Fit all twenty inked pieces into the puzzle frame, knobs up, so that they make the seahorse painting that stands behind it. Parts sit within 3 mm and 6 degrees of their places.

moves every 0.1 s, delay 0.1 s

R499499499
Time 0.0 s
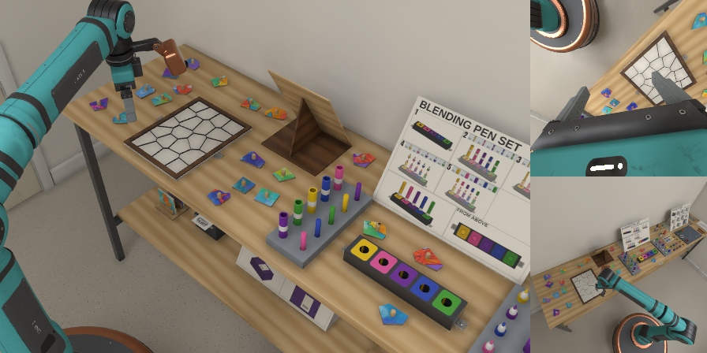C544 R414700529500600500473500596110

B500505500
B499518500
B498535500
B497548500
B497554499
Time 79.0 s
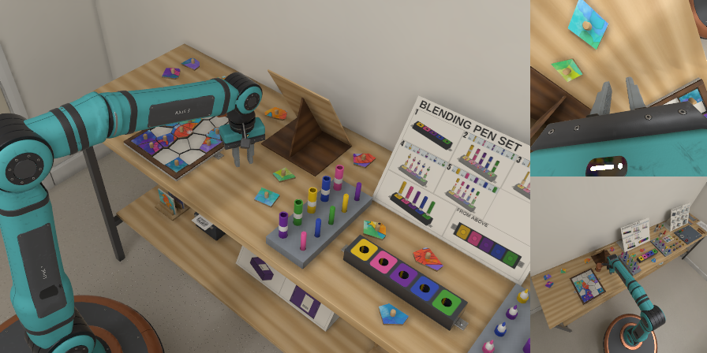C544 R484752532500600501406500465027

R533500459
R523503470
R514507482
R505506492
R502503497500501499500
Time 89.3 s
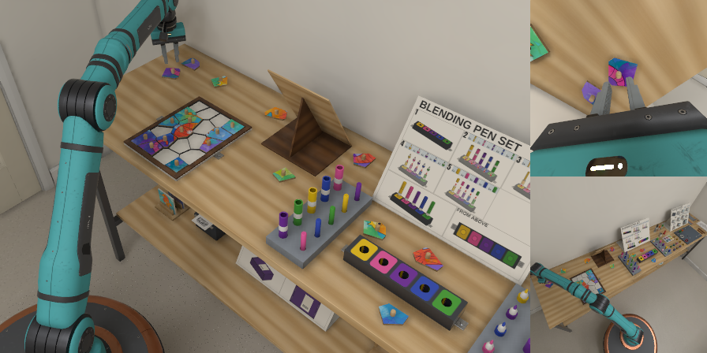C544 R417755666500600500403500475027

R500518498
R500524498
R499521498
R499514498
R499508499
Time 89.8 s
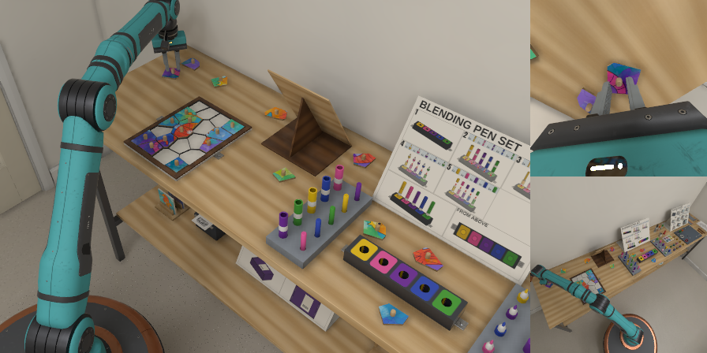C544 R417763666500600500403500475027

R500503499
hold
hold
R499498499500500500473
R499498499
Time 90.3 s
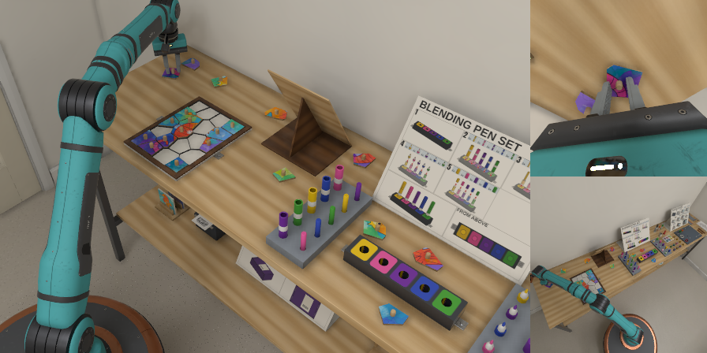C544 R418765666500600500403500475025

hold
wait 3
R500487498
R500476494
R501468479500498500500
R502469461500495500500
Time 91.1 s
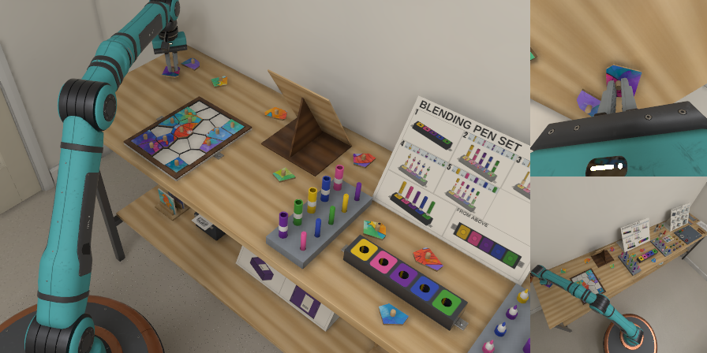C544 R418762665500600500403500475011

R504476445500490500500
R505484438500486500500
R505493435500483500500
R505496434500482500500
R505497433500482500500
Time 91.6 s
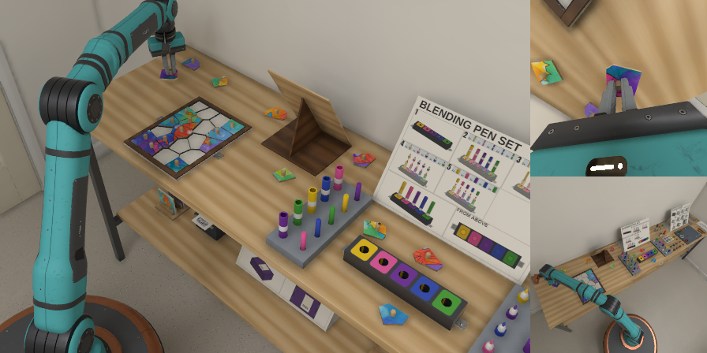C544 R419753643500600500408500460011

R506498433500483500500
R505498434499483500500
R506498434499483500500
R505498434499482500500
R505498434500482500500
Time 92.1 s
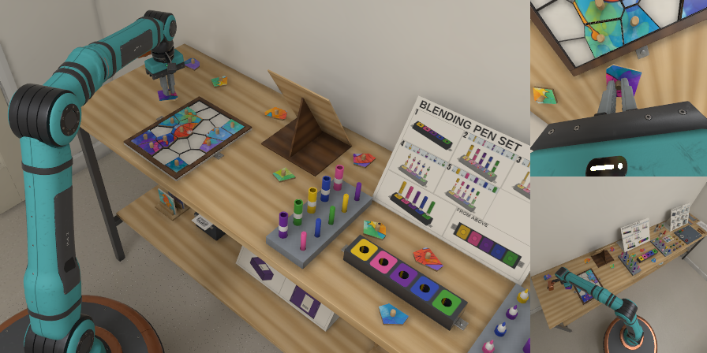C544 R421753617500600500421500439011

R505498434500482500500
R506498434500483500500
R506499434499483500500
R506499433499483500500
R505499434499482499500
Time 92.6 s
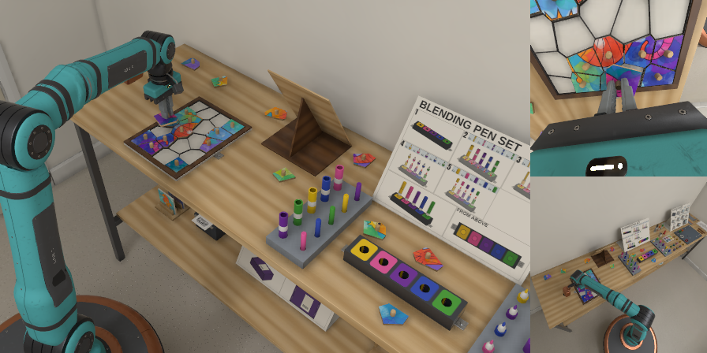C544 R424753585500600501443500418011

R505499437500483499500
R504504447500487500500
R503510460500491500500
R501515477
R500516490
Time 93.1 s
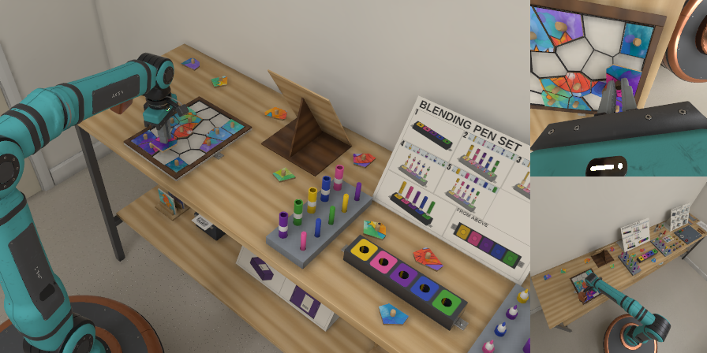C544 R426754559500600501464501407011

R500511498
hold
R499500499500500500500
hold
hold
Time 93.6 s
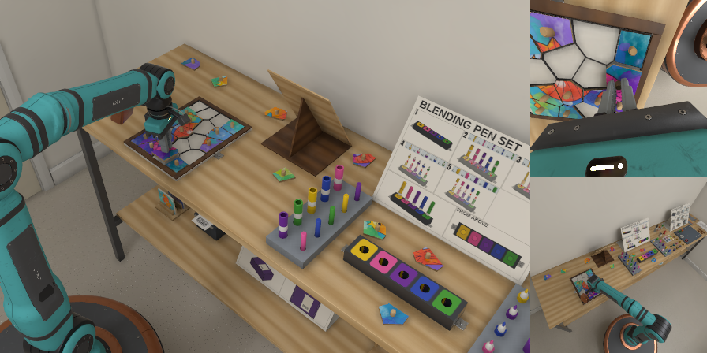C544 R426759557500600500466500406011

R500503499
R500507499
R500508499
R499506499
R499503499
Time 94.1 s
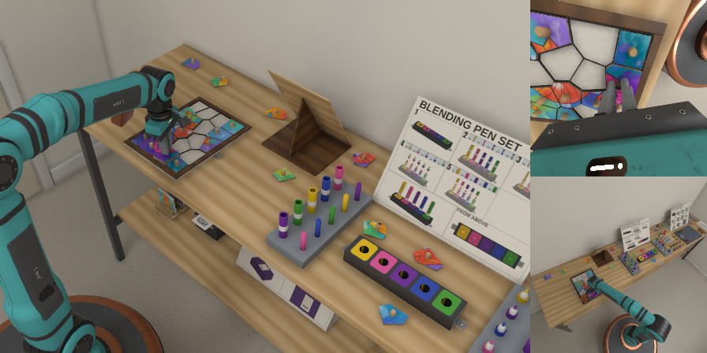C544 R426761557500600500466500406011

R499502499500499500516
hold
hold
hold
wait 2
R500488500
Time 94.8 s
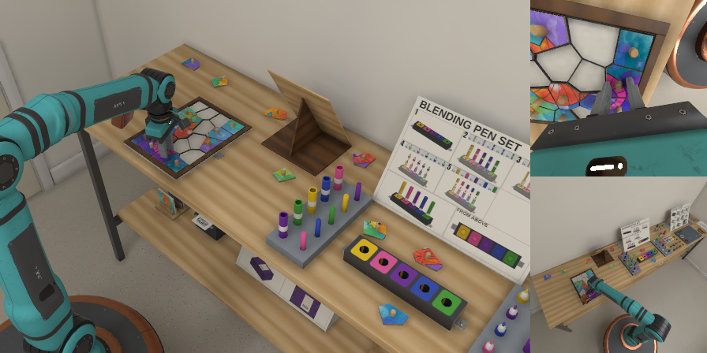C544 R426763557500600500466500406027

R501478504
R506471518
R511474535
R516482550500499500500
R519490557500498500500
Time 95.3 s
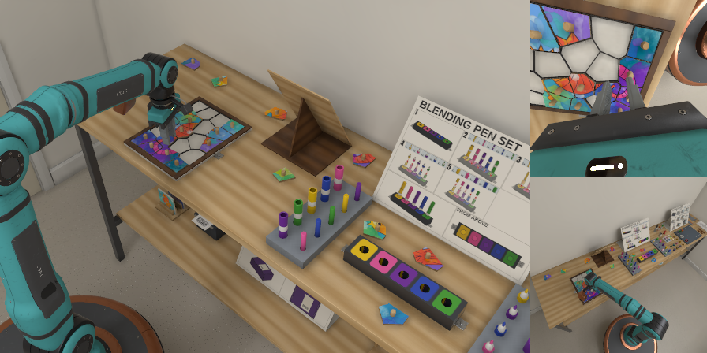C544 R429754565500600500466500406027

R520496560500497500500
R520498561500497500500
R520499561500497500500
R520498560501497499500
R520499560501497499500
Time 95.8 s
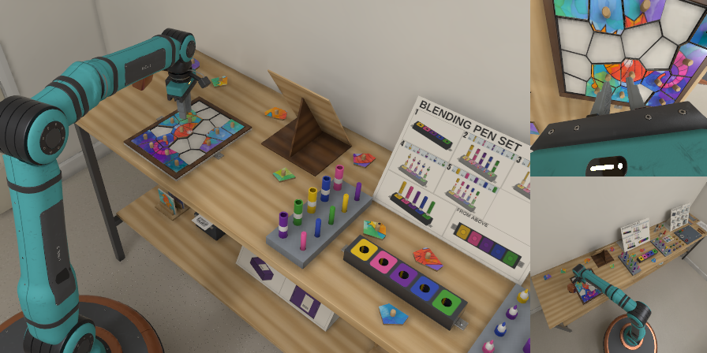C544 R438752592500600499470499404027

R519499560
R519499561501497500500
R520499561501497500500
R520498561501497500500
R520499561500497500500
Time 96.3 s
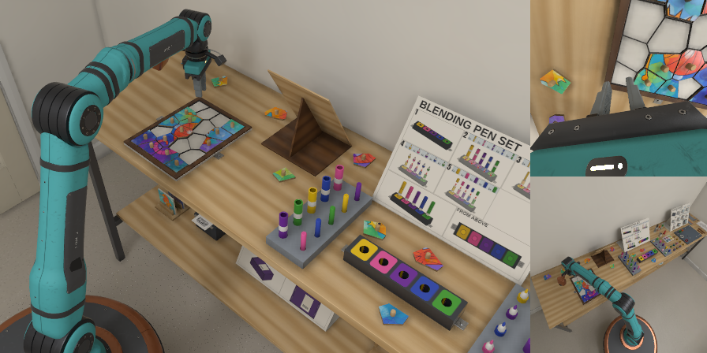C544 R448752619500600500475500403027

R519499560
R519499559500497500500
R518498555
R516499549501498499500
R512503534
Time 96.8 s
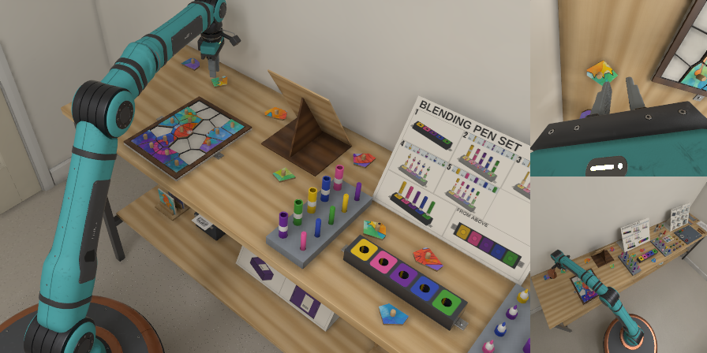C544 R456752644499600499478499402027

R507506520501499499500
R503504507
hold
hold
hold
R500508499
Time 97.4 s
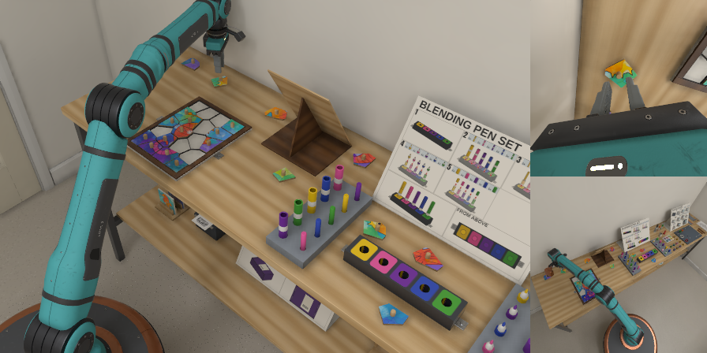C544 R459755654500600500479500402027

R500518499
R500524499
R500522499
R500514499
R500509498
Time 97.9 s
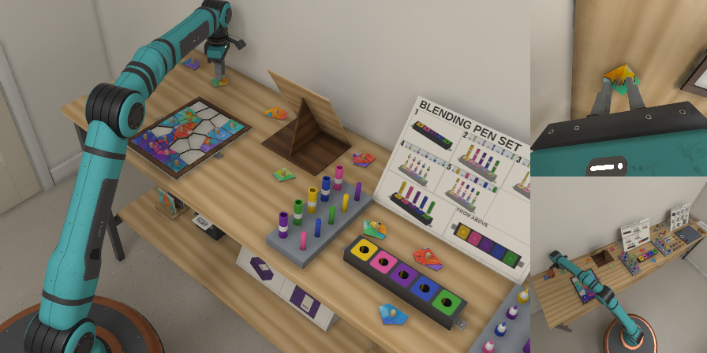C544 R460763654500600500479500402027

hold
hold
R499498499
R499498499500500500473
hold
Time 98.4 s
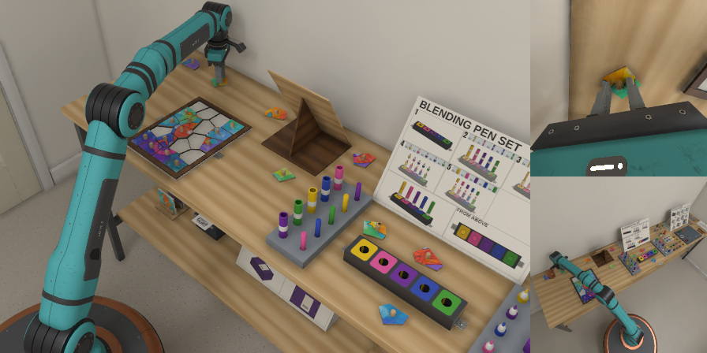C544 R460765654500600500479500402025

hold
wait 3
R499487498
R500476494500501500500
R500469483500506500500
R501471471500514500500
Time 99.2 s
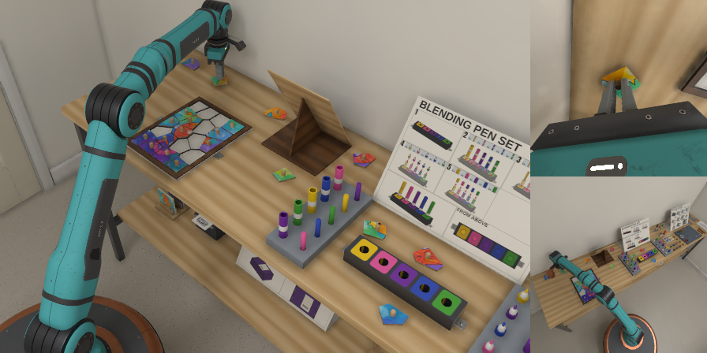C544 R460762653500600500479500402011

R501479463500527500500
R501485461501538500500
R501492463500545500500
R500494465500547500500
R501496467500548500500
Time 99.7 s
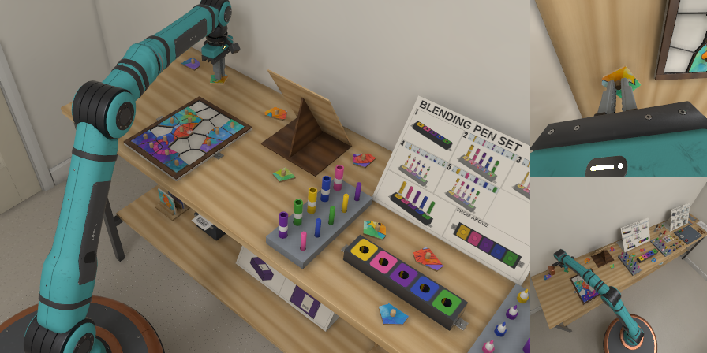C544 R460753639500600500440500420011

R501497467500549500500
R501497468500549500500
R500498469500548500500
R500498469500548499500
R501498469500548499500
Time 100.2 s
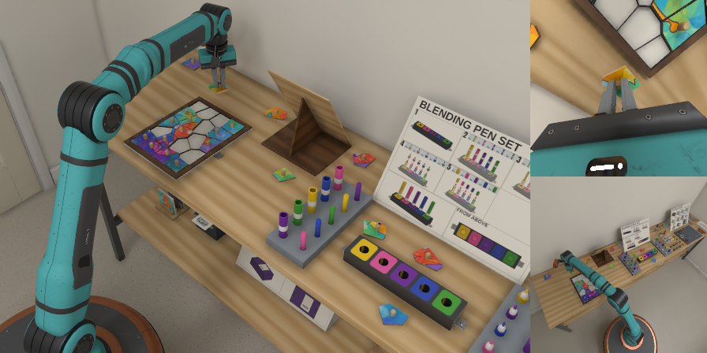C544 R461753625500600500401500483011

R501498468500548500500
R501498468500548500500
R500498467500548500500
R500498467500548499500
R501499466500548499500
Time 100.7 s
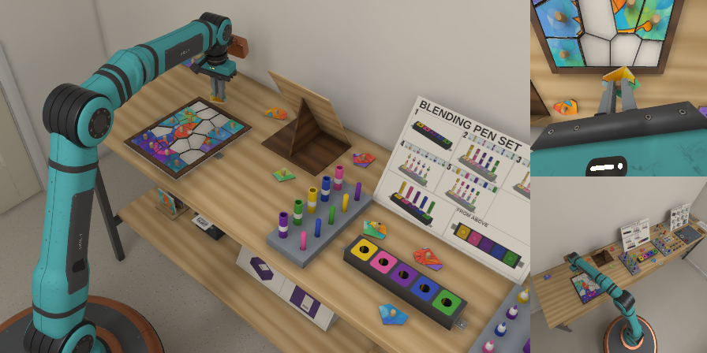C544 R461753611500600500416500555011

R501501467500546500500
R501505470500537500500
R500509476500526500500
R500514485500514500500
R500515492
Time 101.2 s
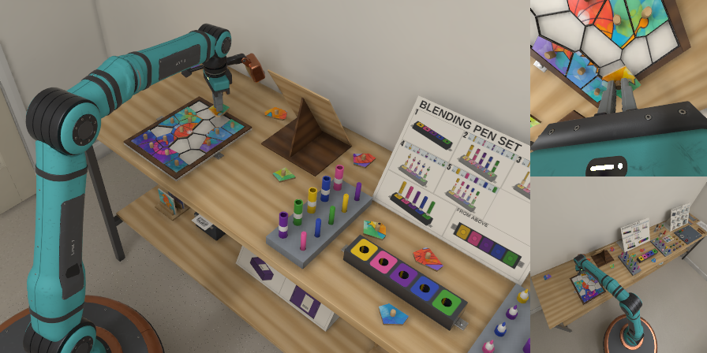C544 R461755598500600501466499594011

R500511498
R500505499
hold
hold
R499502499
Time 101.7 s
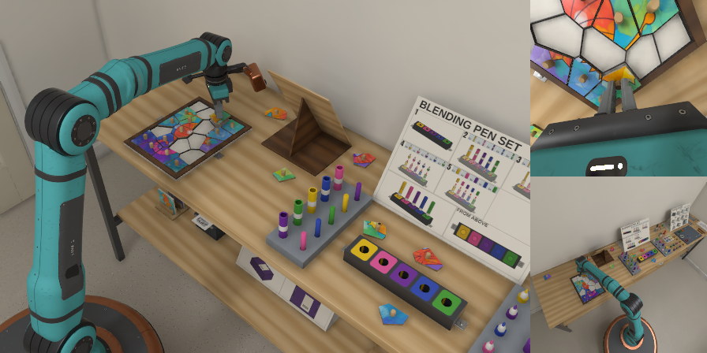C544 R462759596500600500471499596011

R499506499
R499508499
R499506499
R500503499
R500501499500500499516
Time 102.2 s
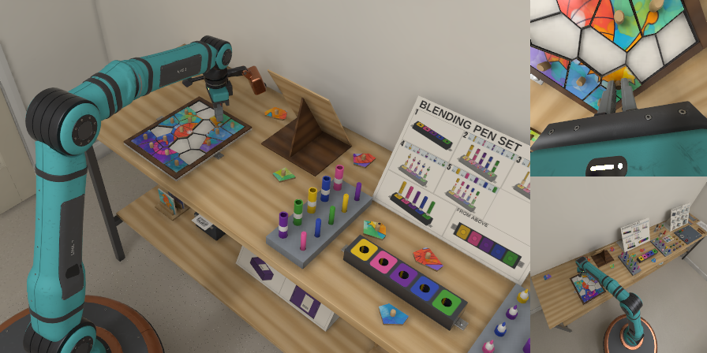C544 R461762596500600500470499596011

R500500499
hold
hold
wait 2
R499488500
R497478504500501500500
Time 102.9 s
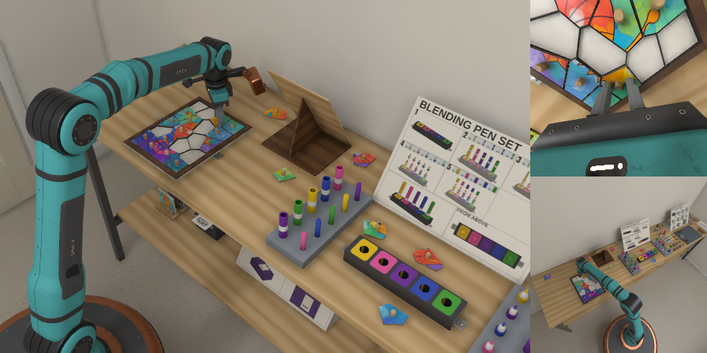C544 R462763596500600500470500596027

R492471518500504500500
R487474534500507500500
R482482549500514500500
R480489557500521500500
R479495559500526500500
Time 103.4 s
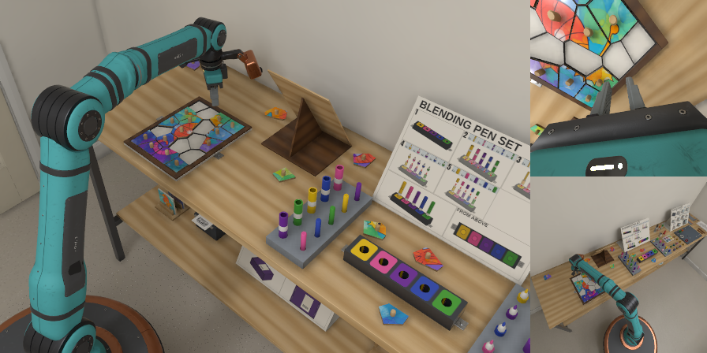C544 R457753609501600500482500598027

R478498560500527500500
R478499560501526501500
R478498560501526500500
R479498560501527500500
R478498561500527500500
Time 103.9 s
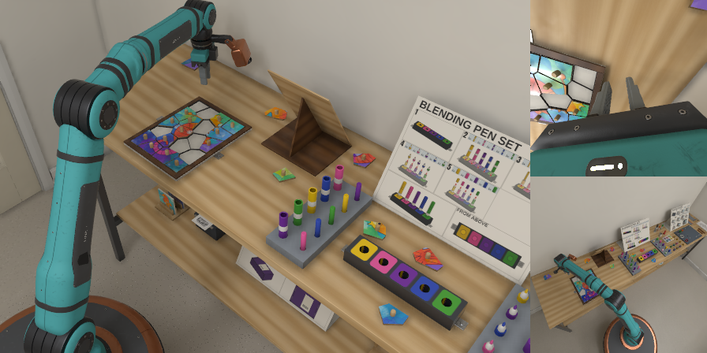C544 R448752636500600500523500597027

R478499561500527501500
R478499561501526501500
R479499560501526500500
R479499559501526500500
R480499555500524500500
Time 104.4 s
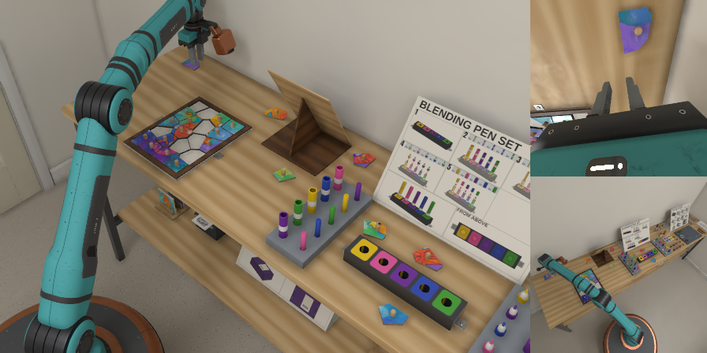C544 R439752664500600500561500580027

R482500548500521500500
R487503534500513500500
R493506520
R497504507501501501500
hold
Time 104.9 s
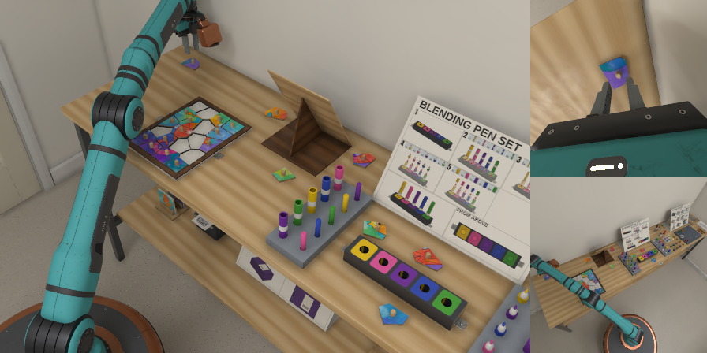C544 R433754682501600499578500563027

R499499499
R499499499500500500500
hold
R499500498
R500508497
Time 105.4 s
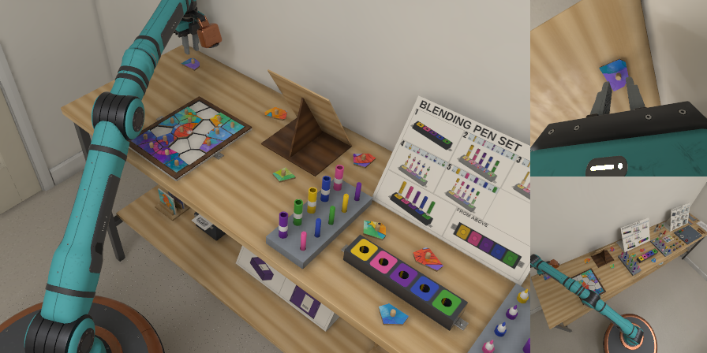C544 R433755682500600500578500563027

R500517497
R500523497
R499521497
R499515498
R499508498
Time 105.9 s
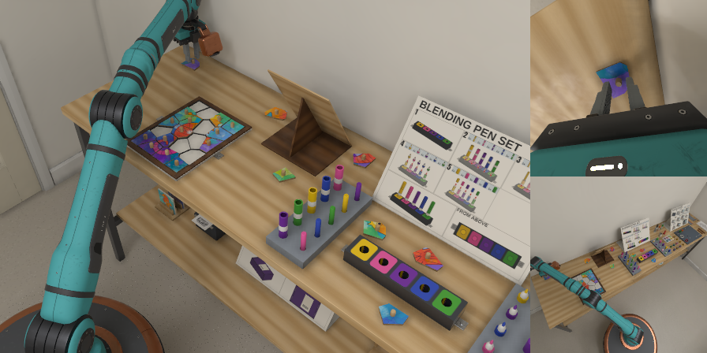C544 R433763682500600500578500563027

R500503499
hold
hold
R499498499500500500473
hold
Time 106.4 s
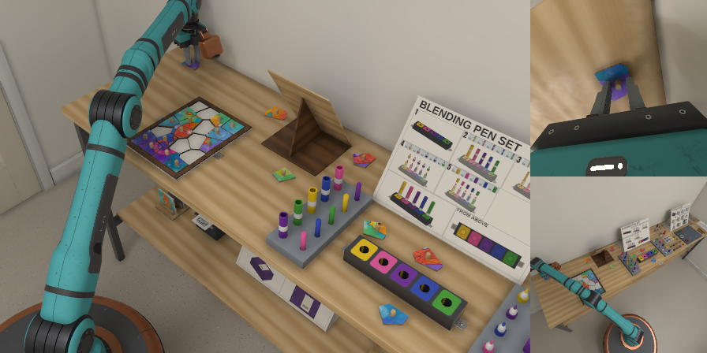C544 R433765682500600500578500563027

hold
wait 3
R499487497
R500476492
R501467477501497500500
R503468459500493500500
